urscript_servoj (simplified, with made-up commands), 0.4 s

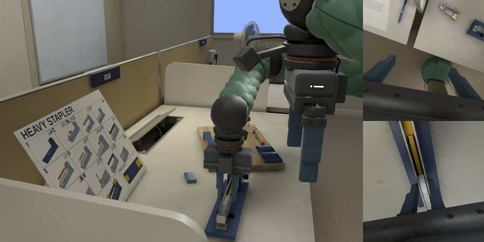R joints 99 24 -98 106 -84 83 -1, 694 64 67, 0 0 -100, -99 14 0, 22. L joints 110 69 -81 120 -69 110 -125, 588 372 310, 0 0 -100, 0 -100 0, 110. Torso joints 459. Camera 678 847 500, 16 -94 -30, -99 -16 0
right: servoj([1.7269, 0.4114, -1.7083, 1.8484, -1.4574, 1.4542, -0.0115])
right: rq_move(204)
left: servoj([1.9248, 1.1965, -1.4195, 2.0915, -1.2108, 1.9129, -2.1744])
left: rq_move(0)
set_torso([0.459])

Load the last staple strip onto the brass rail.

right: servoj([1.7655, 0.4519, -1.6956, 1.8824, -1.4188, 1.4760, 0.0376])
left: servoj([1.9245, 1.1967, -1.4197, 2.0932, -1.2113, 1.9122, -2.1733])
